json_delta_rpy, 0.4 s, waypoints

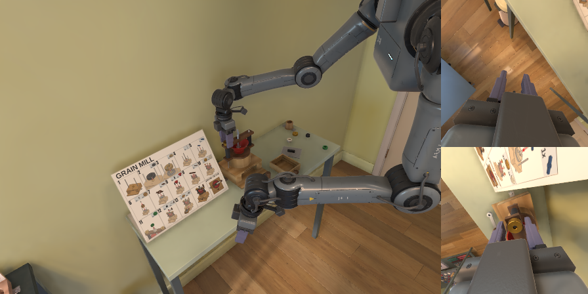R 578 -153 210, 0 0 -100, 69 -72 0, 43. L 434 270 167, 26 2 -97, 6 -100 0, 34. Base. Camera 300 790 908, 25 -77 -59, -96 -25 -9

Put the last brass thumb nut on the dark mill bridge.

{"right": {"position": {"x": -18.0, "y": -11.7, "z": 8.3}, "rotation": {"roll": 0.1, "pitch": 0.0, "yaw": -1.0}}, "left": {"position": {"x": 0.5, "y": 0.0, "z": 0.2}}, "base": {"forward": -0.1, "left": 0.0, "turn_left": 0.0}}
